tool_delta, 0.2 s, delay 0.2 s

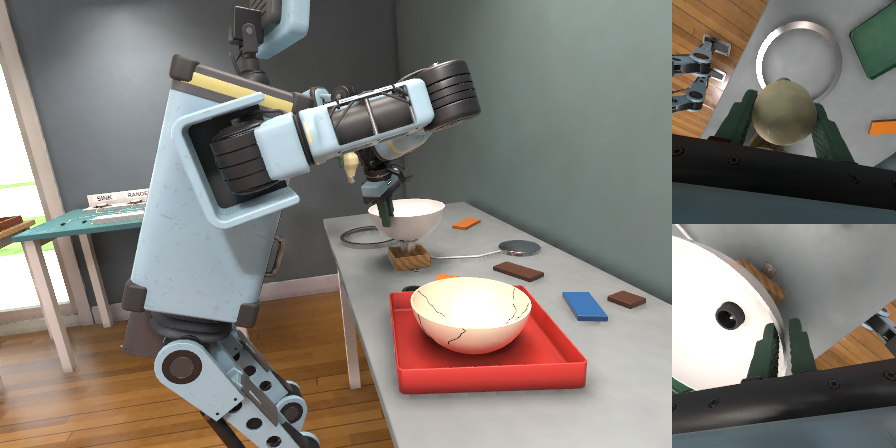R 106 284 1038, 14 97 19, -56 24 -79, 13. L 30 170 1383, -1 100 0, 89 1 46, 55. Base. Camera 438, -3 26 96, 100 10 0

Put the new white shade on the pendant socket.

R500500489500500499509 L500500500500500500495 B500500500
